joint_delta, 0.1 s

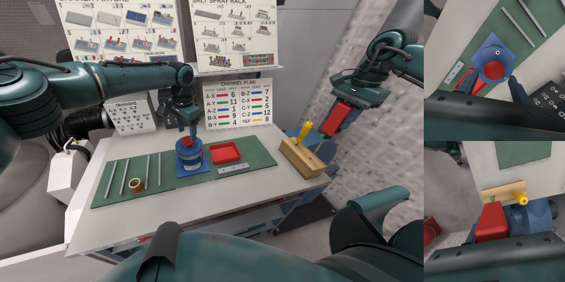R joints 134 84 -119 91 -85 105 -84, 381 -524 256, -1 1 -100, 100 0 -1, 42. L joints 105 -4 -111 57 114 -82 -6, 535 -40 186, 1 2 -100, 87 49 1, 64. Torso joints 464. Base. Head -15 42. Camera 110 -22 519, 72 -19 -67, -26 -97 0

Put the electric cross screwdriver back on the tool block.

R490505497504497487499490 L487498496499492509507500 B500500500
